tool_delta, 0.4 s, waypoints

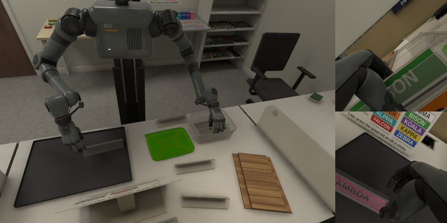R -364 729 534, 11 96 25, 34 20 -92, 43, tips 17 17 124, 26 76 125, 6 77 124, -13 40 66. L 325 760 677, 11 90 -42, -21 43 88, 44, tips 17 7 123, 24 -54 122, 6 -54 120, -13 -53 117. Base. Camera 814, 5 68 73, 100 -7 0

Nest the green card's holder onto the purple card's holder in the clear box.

R500500500500500500499t500500500i500500500m500500500r500501500 L500502502500500500486t501500500i500498500m500497500r500497501 B500500500
